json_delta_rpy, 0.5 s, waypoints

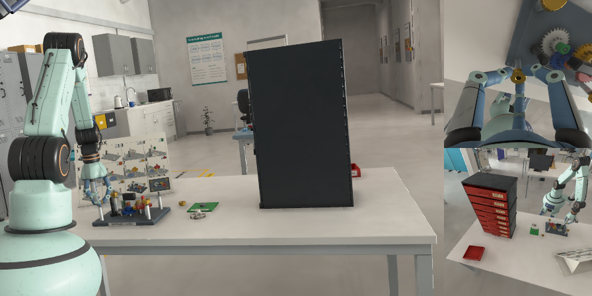R 294 304 89, 0 -1 -100, 24 -97 1, 20, tips 0 -18 145, 17 6 145, -13 12 145. Base. Camera -524 -1008 472, 75 64 -16, 63 -77 -12

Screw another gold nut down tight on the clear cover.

{"arm": {"position": {"x": -0.2, "y": 0.0, "z": 0.9}, "rotation": {"roll": 0.0, "pitch": 0.0, "yaw": -0.2}, "grip": 0.27, "thumb": {"thumb_x": 0.0, "thumb_y": -7.9, "thumb_z": 0.4}, "index": {"index_x": 7.6, "index_y": 6.8, "index_z": 1.4}, "middle": {"middle_x": -10.7, "middle_y": 2.9, "middle_z": 1.5}}, "base": {"forward": -0.1, "left": -0.1, "turn_left": 0.0}}
